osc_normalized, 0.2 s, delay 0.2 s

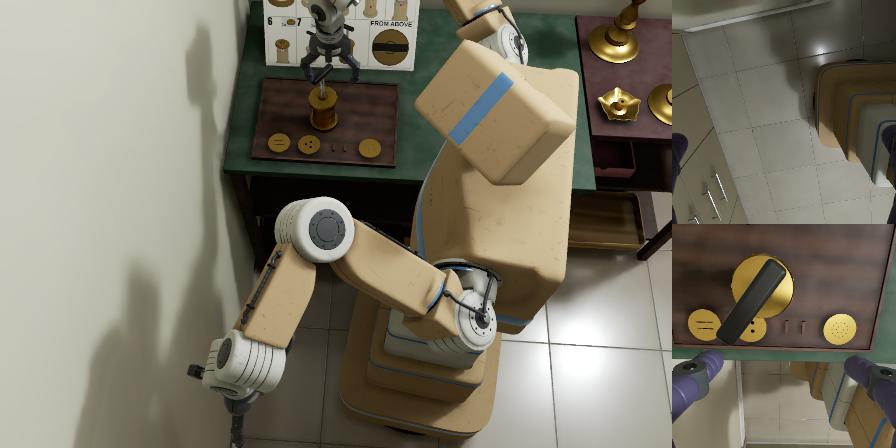R 375 -322 239, 0 0 -100, -99 -14 0, 82, tips 0 -49 146, 0 49 147. L 345 442 294, 0 0 -100, 0 -100 0, 126, tips 0 75 146, 0 -74 147. Base. Camera 141 619 1432, 10 -43 -90, -98 -22 -1

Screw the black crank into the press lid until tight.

[0.056, -0.060, -0.002, 0.006, -0.008, 0.462, -0.30, 0.000, 0.000, 0.000, 0.000, 0.000, 0.000, 0.000, 0.000, 0.000, 0.000, 0.000, 0.000, -1.00, 0.000, 0.000, 0.000, 0.000, 0.000, 0.000, 0.000, 0.000, 0.000]
